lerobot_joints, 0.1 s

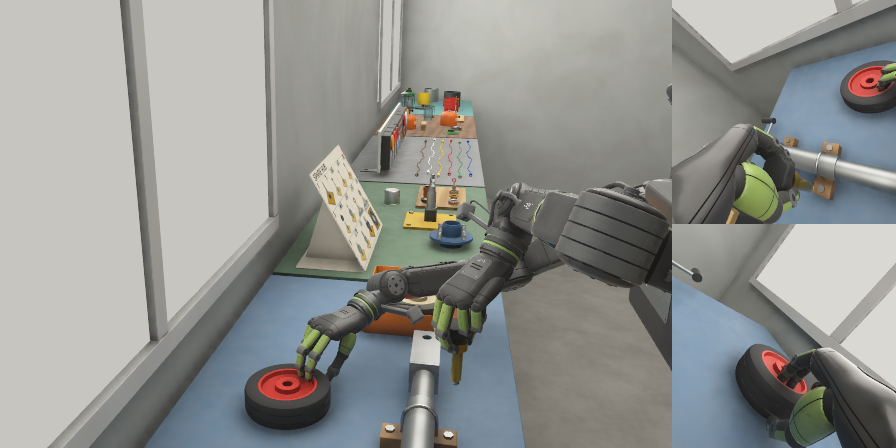R joints 57 12 -57 61 79 -29 -31, 659 55 35, 32 41 -86, 52 68 52, 42, tips 15 22 124, 24 78 125, 6 79 125, -10 40 66, -22 39 60. L joints 120 35 -107 124 82 -101 128, 420 167 187, 0 0 -100, -71 -70 0, 19, tips 15 -28 124, 24 -62 125, 6 -62 125, -10 -43 56, -22 -42 51. Torso joints 397. Base. Camera 451 1068 652, 16 -94 -30, -98 -18 1
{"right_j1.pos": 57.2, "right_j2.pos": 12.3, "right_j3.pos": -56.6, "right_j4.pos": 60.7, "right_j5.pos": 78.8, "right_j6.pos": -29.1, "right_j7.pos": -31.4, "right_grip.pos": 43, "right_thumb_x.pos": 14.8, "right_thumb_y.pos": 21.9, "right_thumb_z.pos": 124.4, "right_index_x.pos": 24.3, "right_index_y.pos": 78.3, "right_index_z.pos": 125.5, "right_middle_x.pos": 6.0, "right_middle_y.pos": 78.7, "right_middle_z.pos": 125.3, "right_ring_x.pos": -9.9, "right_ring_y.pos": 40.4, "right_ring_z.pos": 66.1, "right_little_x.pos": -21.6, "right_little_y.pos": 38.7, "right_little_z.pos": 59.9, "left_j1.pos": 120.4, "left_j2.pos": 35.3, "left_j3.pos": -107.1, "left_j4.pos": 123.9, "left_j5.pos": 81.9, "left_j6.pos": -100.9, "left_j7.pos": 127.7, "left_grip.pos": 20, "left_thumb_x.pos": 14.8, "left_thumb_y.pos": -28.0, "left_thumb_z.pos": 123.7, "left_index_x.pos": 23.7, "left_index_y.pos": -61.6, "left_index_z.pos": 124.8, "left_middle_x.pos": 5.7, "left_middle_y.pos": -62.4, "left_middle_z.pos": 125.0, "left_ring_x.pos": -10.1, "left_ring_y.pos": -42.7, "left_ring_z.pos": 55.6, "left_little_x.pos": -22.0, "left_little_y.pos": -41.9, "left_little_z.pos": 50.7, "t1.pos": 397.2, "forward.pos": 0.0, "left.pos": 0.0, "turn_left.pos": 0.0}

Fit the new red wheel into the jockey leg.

{"right_j1.pos": 57.2, "right_j2.pos": 12.5, "right_j3.pos": -56.6, "right_j4.pos": 60.8, "right_j5.pos": 78.8, "right_j6.pos": -29.2, "right_j7.pos": -31.5, "right_grip.pos": 38, "right_thumb_x.pos": 14.8, "right_thumb_y.pos": 26.4, "right_thumb_z.pos": 124.4, "right_index_x.pos": 23.3, "right_index_y.pos": 77.3, "right_index_z.pos": 125.5, "right_middle_x.pos": 5.6, "right_middle_y.pos": 77.9, "right_middle_z.pos": 125.2, "right_ring_x.pos": -9.9, "right_ring_y.pos": 40.5, "right_ring_z.pos": 65.6, "right_little_x.pos": -21.4, "right_little_y.pos": 38.7, "right_little_z.pos": 59.9, "left_j1.pos": 120.5, "left_j2.pos": 35.3, "left_j3.pos": -107.0, "left_j4.pos": 123.9, "left_j5.pos": 82.0, "left_j6.pos": -101.0, "left_j7.pos": 127.6, "left_grip.pos": 5, "left_thumb_x.pos": 17.7, "left_thumb_y.pos": -51.0, "left_thumb_z.pos": 115.7, "left_index_x.pos": 21.4, "left_index_y.pos": -49.0, "left_index_z.pos": 120.1, "left_middle_x.pos": 6.1, "left_middle_y.pos": -51.2, "left_middle_z.pos": 120.5, "left_ring_x.pos": -10.6, "left_ring_y.pos": -42.2, "left_ring_z.pos": 55.9, "left_little_x.pos": -21.6, "left_little_y.pos": -41.7, "left_little_z.pos": 51.1, "t1.pos": 397.2, "forward.pos": -0.2, "left.pos": 0.1, "turn_left.pos": 0.0}
